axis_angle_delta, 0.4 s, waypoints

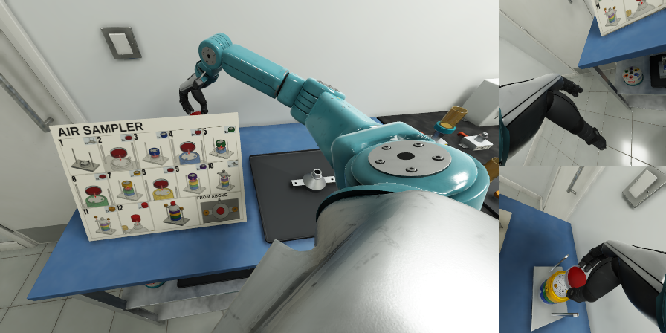R 616 -420 1019, 0 0 -100, 99 11 0, 49, tips 15 13 125, 21 77 125, 4 77 125. L 364 196 892, -6 0 -100, -100 0 6, 96, tips 15 12 123, 21 -106 124, 4 -106 125. Base. Head -53 46. Camera 118 -64 1361, 42 -55 -72, -80 -61 0

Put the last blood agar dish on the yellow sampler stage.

right position: 0.0 0.1 -4.1; rotation: -0.19 0.95 0.26 0.1; gripper: 3.4; thumb: 0.1 1.0 -0.1; index: 0.0 -0.7 -0.1; middle: 0.0 -0.5 -0.1
base: 0.0 0.0 0.0
